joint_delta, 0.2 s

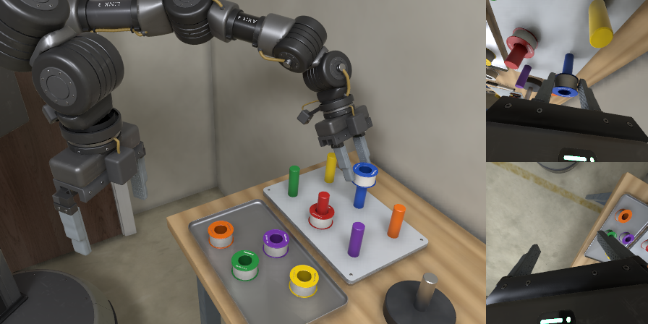R joints 137 -7 -144 86 -31 50 -173, 557 -46 958, 0 0 -100, 0 100 0, 110. L joints 98 26 -125 36 -39 31 96, 803 385 829, 47 -21 -85, 42 91 0, 44. Torso joints 581. Camera 916 -373 1366, -36 73 -58, 90 44 0

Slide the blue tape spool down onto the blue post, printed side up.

L482499506494511494498497
